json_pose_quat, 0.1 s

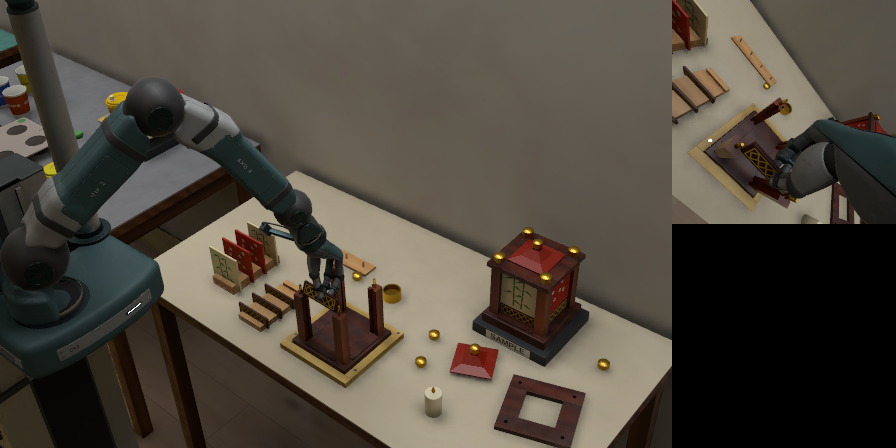R 296 468 186, 15 -32 -94, 6 95 -32, 3, tips 15 37 125, 24 54 126, 7 55 125. Base. Camera 1262 -512 1361, -55 59 -59, 76 65 -7
{"arm": {"position": [0.296, 0.468, 0.186], "rotation": [0.078, 0.020, 0.984, -0.162], "gripper": 0.003, "thumb": [0.015, 0.037, 0.125], "index": [0.024, 0.054, 0.126], "middle": [0.007, 0.055, 0.125]}, "base": [0.000, 0.000, 0.000]}

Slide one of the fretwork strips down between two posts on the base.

{"arm": {"position": [0.296, 0.468, 0.185], "rotation": [0.080, 0.021, 0.983, -0.162], "gripper": 0.000, "thumb": [0.016, 0.042, 0.123], "index": [0.023, 0.052, 0.125], "middle": [0.007, 0.054, 0.124]}}
